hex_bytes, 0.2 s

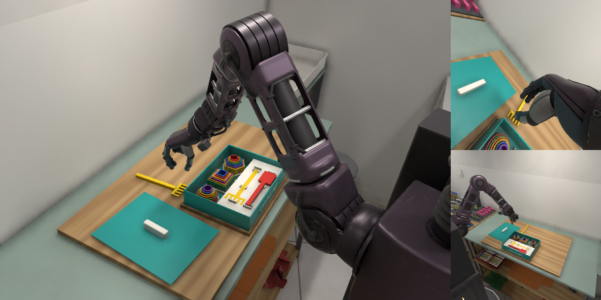R -86 605 774, 2 100 3, -95 1 30, 25, tips 12 21 105, 20 58 106, 5 58 106, -8 34 55, -18 33 50. Base. Camera 773, 3 58 81, 100 -5 0

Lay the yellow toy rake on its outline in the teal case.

6B693C7F8818759A12B2A800800800800800800800800800800800800800800800800800800
